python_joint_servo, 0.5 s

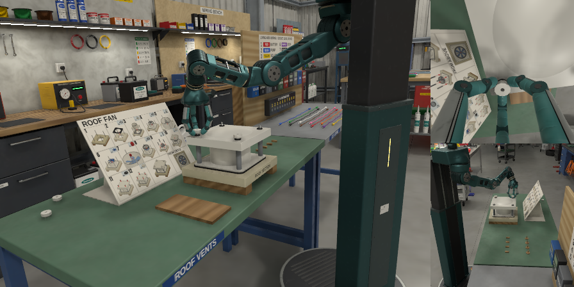R joints -87 60 48 -42 -109 -96, 174 559 991, 0 0 -100, -98 18 0, 23, tips 0 -19 151, 16 9 152, -19 11 152. Torso joints 675. Base. Camera -839 1011 1233, 86 -44 -26, -47 -88 -6
arm.servo_j([-1.526, 1.052, 0.845, -0.735, -1.907, -1.680])
arm.gripper.move(0.023)
arm.move_thumb(0.000, -0.019, 0.151)
arm.move_index(0.016, 0.009, 0.152)
arm.move_middle(-0.019, 0.011, 0.152)
torso.move(0.675)
base.move(0.000, 0.000, 0.000)

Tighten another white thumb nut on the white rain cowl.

arm.servo_j([-1.522, 1.112, 0.718, -0.719, -1.938, -1.532])
arm.gripper.move(0.027)
arm.move_thumb(0.000, -0.021, 0.152)
arm.move_index(0.018, 0.011, 0.152)
arm.move_middle(-0.021, 0.012, 0.152)
